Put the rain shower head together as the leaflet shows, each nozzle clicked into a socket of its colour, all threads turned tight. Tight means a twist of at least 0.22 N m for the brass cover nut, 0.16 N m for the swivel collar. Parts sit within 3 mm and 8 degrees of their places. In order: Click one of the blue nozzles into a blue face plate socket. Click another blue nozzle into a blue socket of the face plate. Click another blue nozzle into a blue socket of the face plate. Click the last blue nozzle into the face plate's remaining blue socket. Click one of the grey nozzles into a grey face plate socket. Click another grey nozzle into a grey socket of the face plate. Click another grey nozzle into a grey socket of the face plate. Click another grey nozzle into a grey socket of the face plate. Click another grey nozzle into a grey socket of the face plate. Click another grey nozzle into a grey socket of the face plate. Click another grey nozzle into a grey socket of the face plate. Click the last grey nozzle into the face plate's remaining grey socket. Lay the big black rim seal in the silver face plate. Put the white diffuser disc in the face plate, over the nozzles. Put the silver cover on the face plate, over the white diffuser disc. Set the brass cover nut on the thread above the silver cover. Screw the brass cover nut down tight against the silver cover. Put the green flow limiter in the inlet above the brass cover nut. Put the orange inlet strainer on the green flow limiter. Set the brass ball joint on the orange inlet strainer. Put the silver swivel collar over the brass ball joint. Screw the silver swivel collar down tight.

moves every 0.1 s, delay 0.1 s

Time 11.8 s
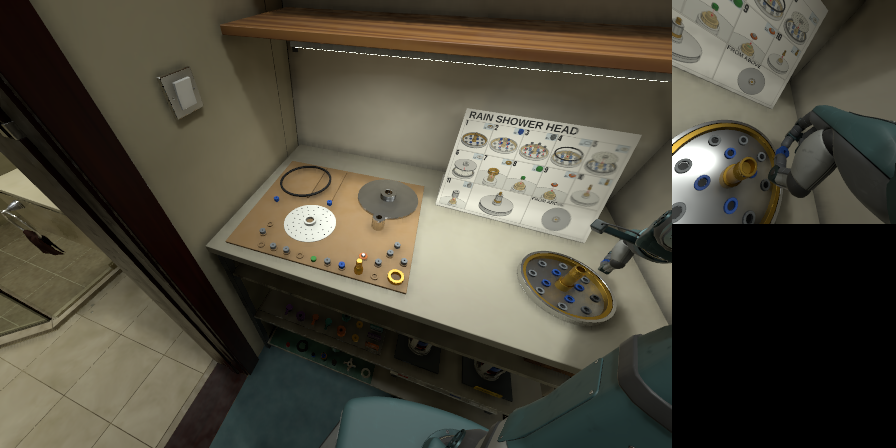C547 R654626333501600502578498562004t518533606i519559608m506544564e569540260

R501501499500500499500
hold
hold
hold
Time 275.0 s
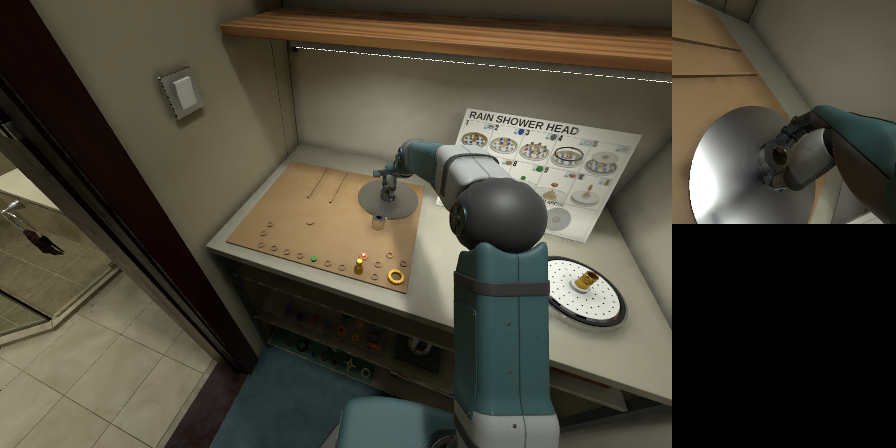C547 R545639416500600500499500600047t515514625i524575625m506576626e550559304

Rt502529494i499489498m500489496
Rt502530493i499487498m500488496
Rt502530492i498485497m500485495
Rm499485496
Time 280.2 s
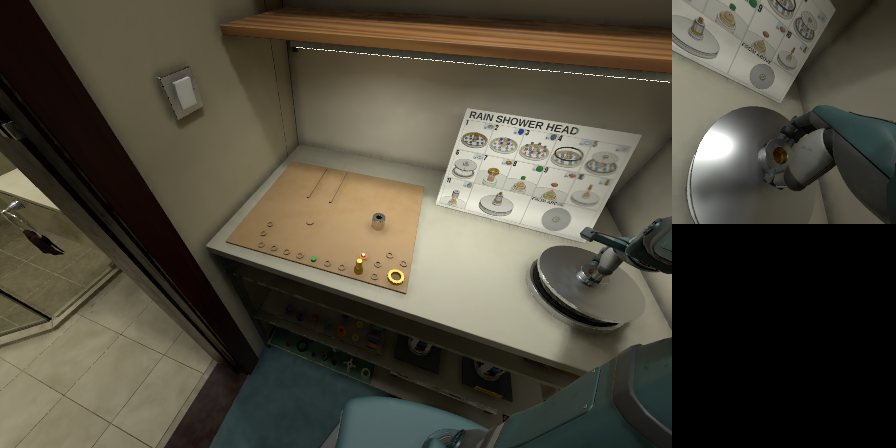C547 R646627329499600500577501564043t515517624i525575625m506576625e565538257

R500503500
R500508500
R500512500
R499514500
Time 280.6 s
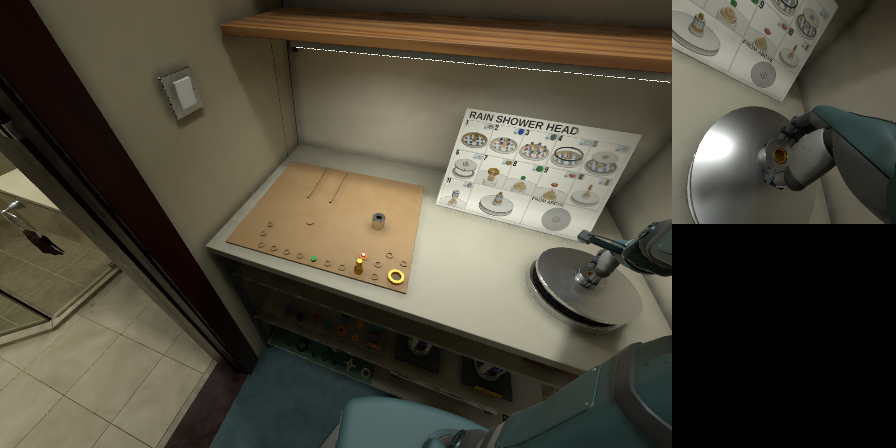C547 R646630330499600500577500564043t515517624i525575625m506576625e566538257

R499512500
R500508500
R500503500
hold
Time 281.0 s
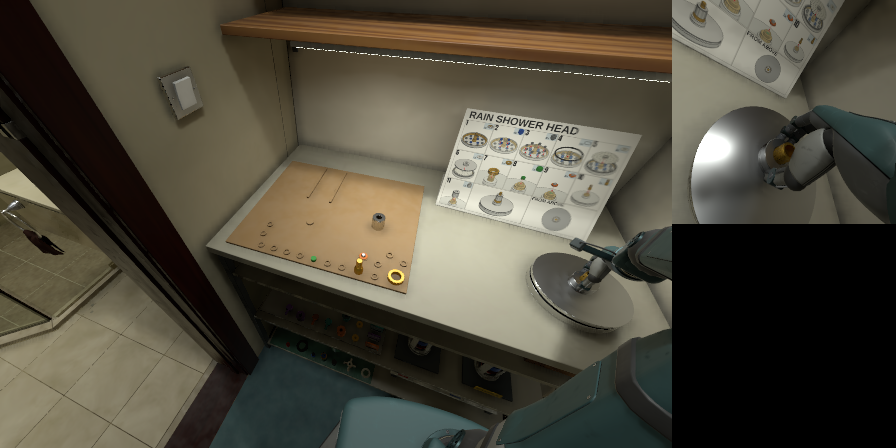C547 R646635330499600500577501564043t514517624i525575625m506576625e568539259

hold
R500500500t502522495i498489498m500488497
Rt501508499i499496499m500496499
Rt500499500i500501500m500501500
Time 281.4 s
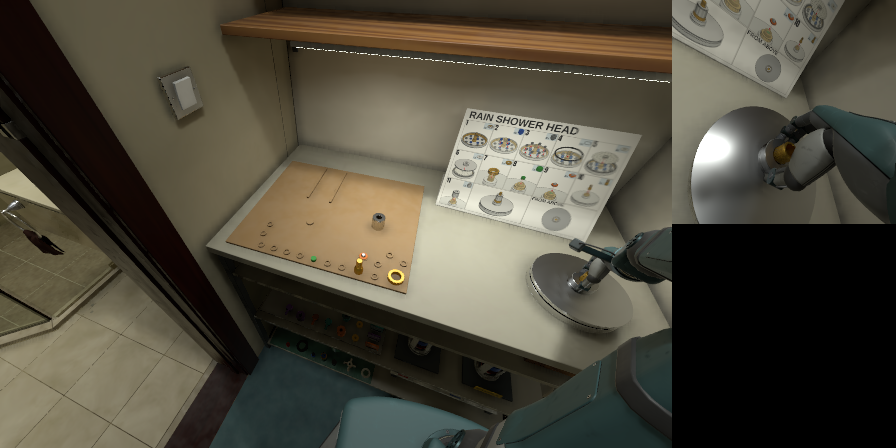C547 R646635330499600500577501564044t515517624i524575625m506576626e568539259

Rt500497500i500503500m500503500
Rt500496500i500505500m500505500
Rt500490500i500511500m500511500
Rt500492500i500508500m501507500
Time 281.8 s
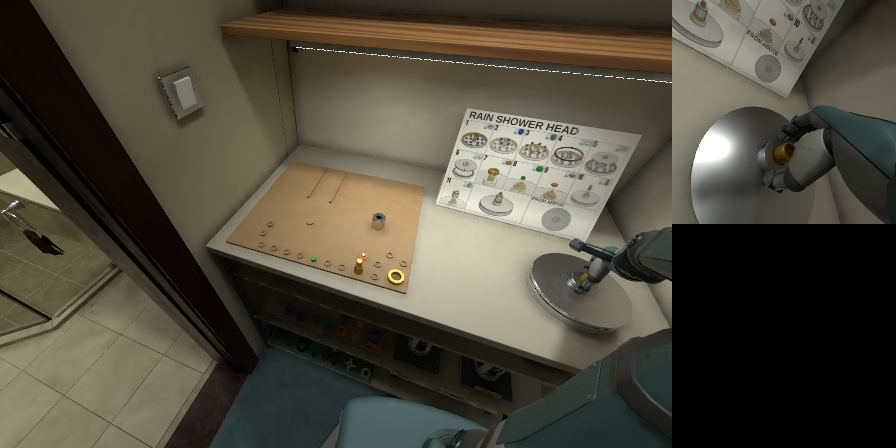C547 R646635330500600500577500564052t515513624i524579625m506580626e568539259

Rt500496500
R500499500
R500494500
R500487500
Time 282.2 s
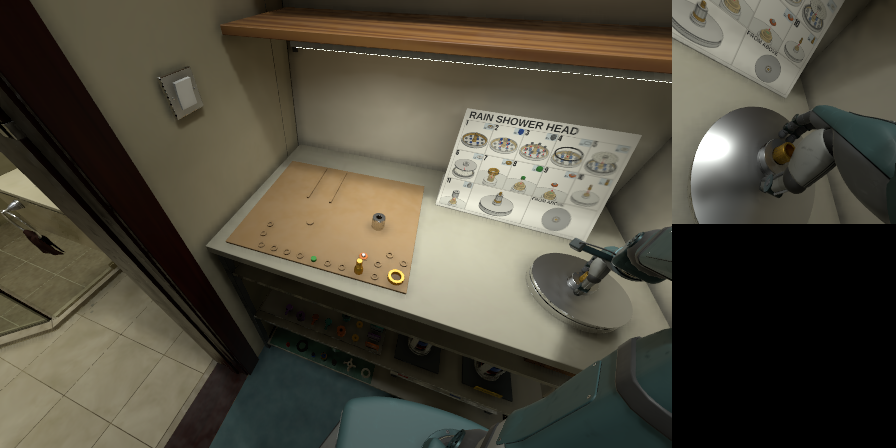C547 R646635330499600500577501564064t515507624i524586625m507586626e568539259

R500479500
R500474500
R500478500
R500485500
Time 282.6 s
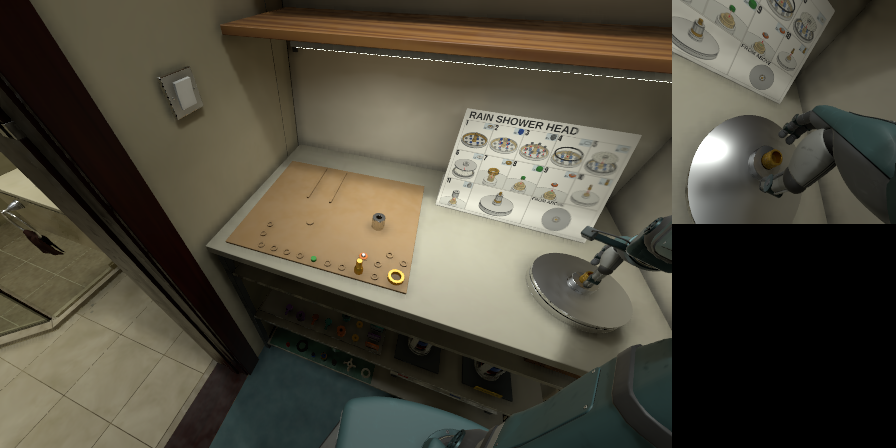C547 R646625330500600500577500564064t515507624i524586625m507586626e565538257

R500493500
hold
R500500500
hold
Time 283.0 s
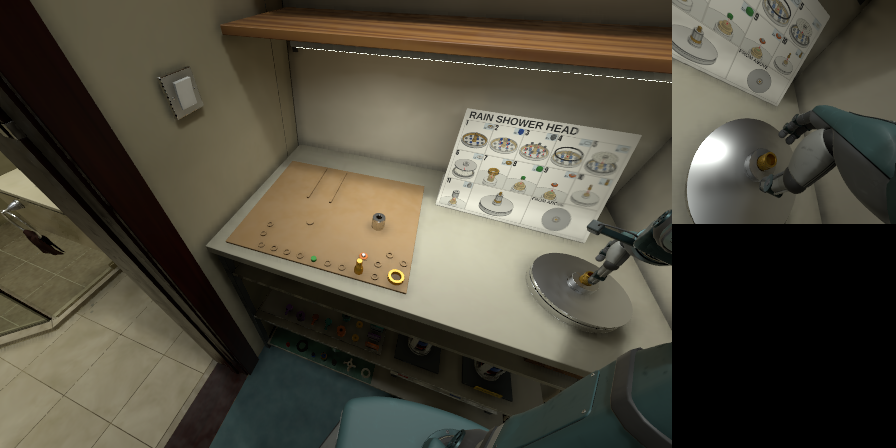C547 R646623330499600500577500564064t515507624i524586625m507586626e564538256

hold
hold
hold
hold
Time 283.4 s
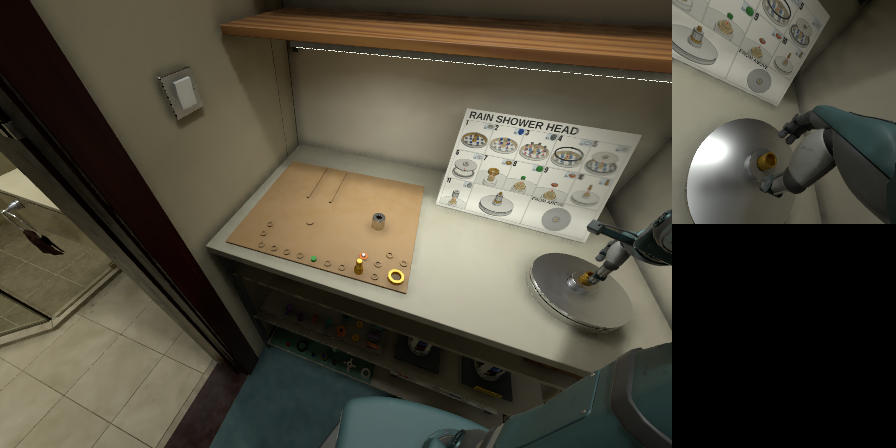C547 R646623330499600500577500564064t515507624i524586625m507586626e564538256

hold
Ri499501500m500499499
Rt500496501i497506501m499488496
Rt501489500i495513500m498470481
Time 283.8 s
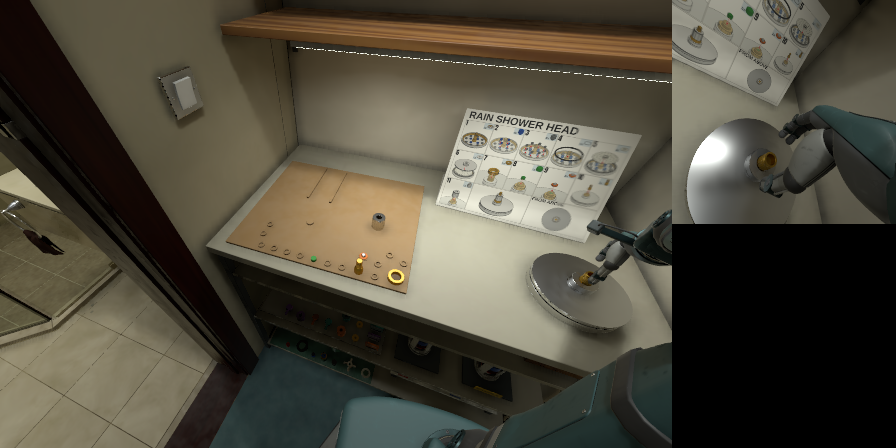C547 R646623330499600500577500564064t515507625i524587625m507585625e564538256

Rt500484499i493516499m499463464
Rt501485498i494512498m501472461
Rt500491498m501487472
Ri498502499
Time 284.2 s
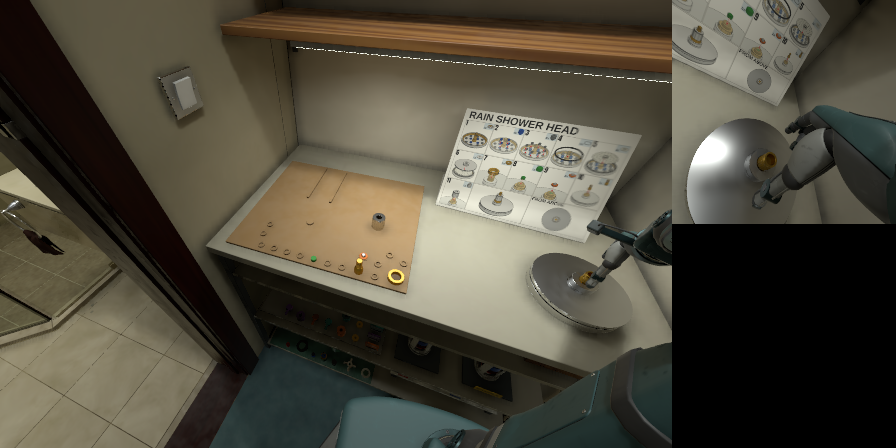C547 R646623330499600500577500564071t515489623i516605624m506544582e564538256

Rm500498493
Rm500500495
Rt500502501i500497501
R498496500t500517502i500487501
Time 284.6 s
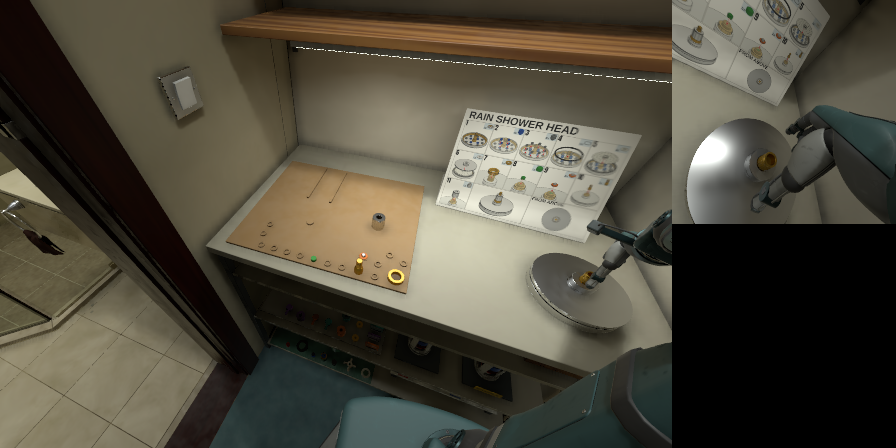C547 R646623330499600500577500564070t515488623i515603625m506543575e564538256

R495490501500499500500
R482491502500497500500t500513500i500490499
R465498503500494500500t500508499i500491499
R453504504500492500500i500497500
